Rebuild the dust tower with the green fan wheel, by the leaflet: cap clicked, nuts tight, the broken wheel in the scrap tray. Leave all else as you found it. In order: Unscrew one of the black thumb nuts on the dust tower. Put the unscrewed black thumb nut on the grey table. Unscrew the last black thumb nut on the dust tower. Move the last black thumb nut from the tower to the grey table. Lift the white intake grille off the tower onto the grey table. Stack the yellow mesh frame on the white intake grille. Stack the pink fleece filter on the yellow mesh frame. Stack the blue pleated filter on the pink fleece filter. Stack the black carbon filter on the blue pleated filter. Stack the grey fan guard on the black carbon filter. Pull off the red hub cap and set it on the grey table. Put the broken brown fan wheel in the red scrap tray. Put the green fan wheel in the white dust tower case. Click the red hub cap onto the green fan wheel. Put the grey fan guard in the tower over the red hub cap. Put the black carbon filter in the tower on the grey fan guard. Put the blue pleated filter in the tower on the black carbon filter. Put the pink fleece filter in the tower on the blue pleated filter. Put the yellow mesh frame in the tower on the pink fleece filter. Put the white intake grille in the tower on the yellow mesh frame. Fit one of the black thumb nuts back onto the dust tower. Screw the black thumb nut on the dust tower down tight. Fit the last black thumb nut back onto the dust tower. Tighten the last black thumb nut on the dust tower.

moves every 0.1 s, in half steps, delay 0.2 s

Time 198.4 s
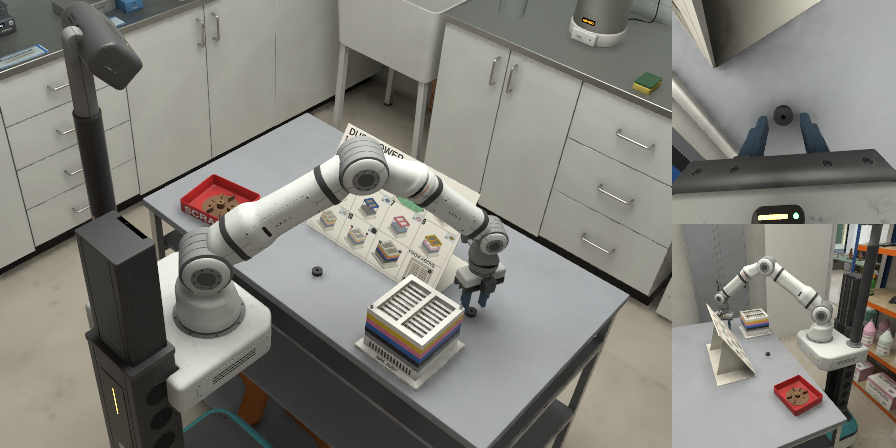C540 R607851588499600500590501543040e533737576

hold
hold
hold
hold
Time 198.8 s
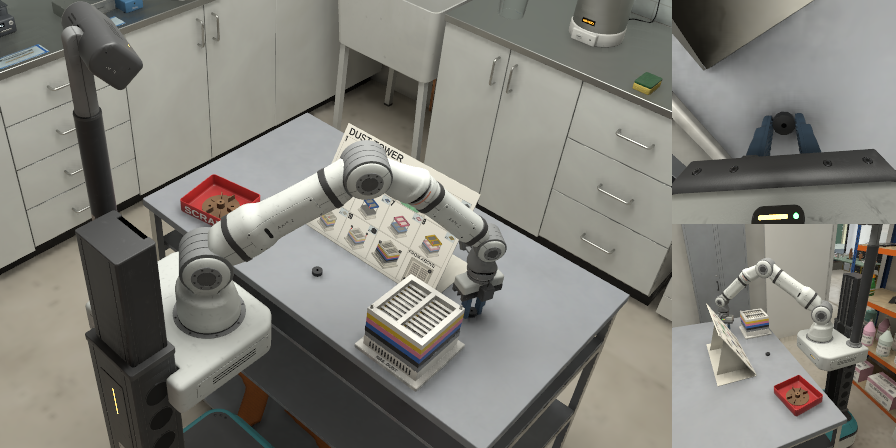C540 R607853587499600500590501543027e534739576

hold
R500496500500500500490
R500488500500498500500
R499464497500490500500
R498438496500480500500
R493412489500468500500
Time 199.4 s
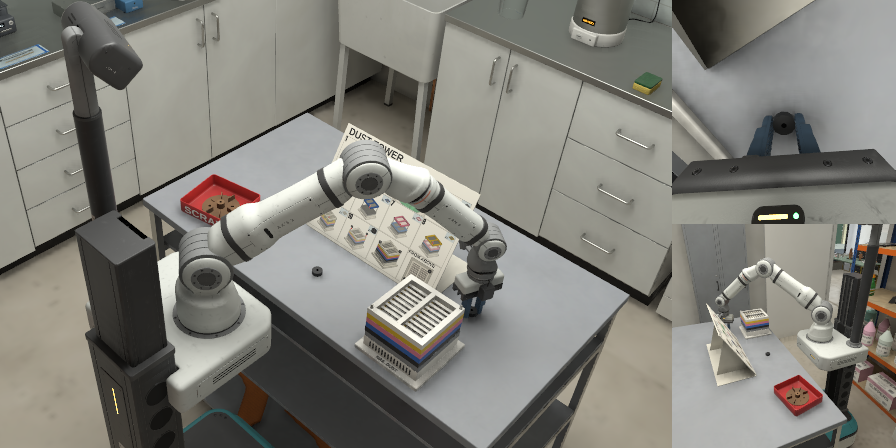C540 R607850587499600500589501546027e533737576

R487398479500458500500
R479396465500452500500
R471402453500452500500
R463412440499452502500
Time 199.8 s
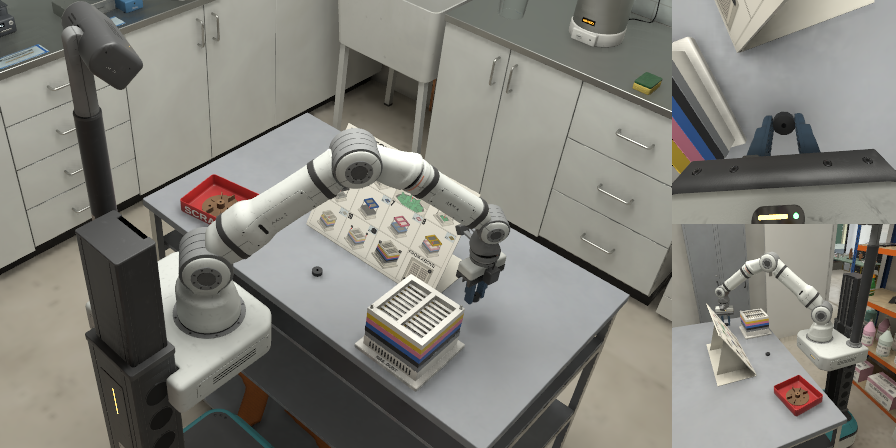C540 R606833584500600500576500565027e524726573

R456424428499454502500
R453444422499454502500
R455460426500454500500
R467482444500462500500
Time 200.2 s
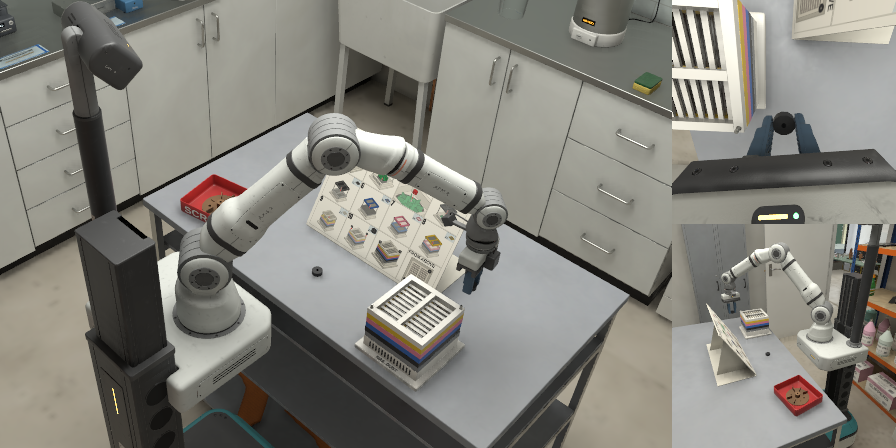C540 R596814569500600500545500589027e512715566

R481500466499472502500
R492508486499484502500
hold
hold
